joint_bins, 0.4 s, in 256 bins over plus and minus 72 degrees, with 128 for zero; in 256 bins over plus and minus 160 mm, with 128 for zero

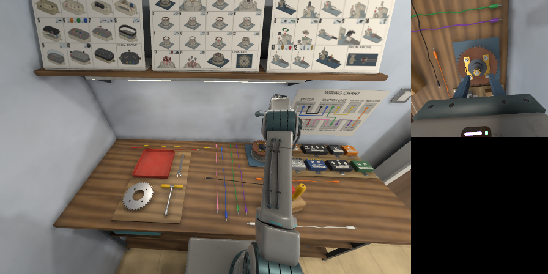R joints 9 54 -16 57 14 71 68, 700 -191 179, -1 -1 -100, 100 -3 -1, 44. Torso joints 591. Base. Head 2 41. Camera 8 153 761, 75 3 -66, 4 -100 0

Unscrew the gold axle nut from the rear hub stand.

124 130 120 134 136 122 163 67 128 128 128 128 128 128
